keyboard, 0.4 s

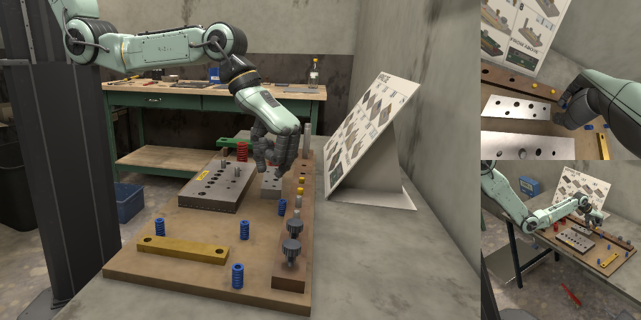R 67 228 613, -8 100 4, 84 9 -53, 8, tips 19 37 149, 21 76 150, 8 52 90, -13 49 80. Base. Camera 321, 0 33 94, 100 -2 0

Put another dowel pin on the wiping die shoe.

> d35 f4 s50 k3 e15 l5 x1
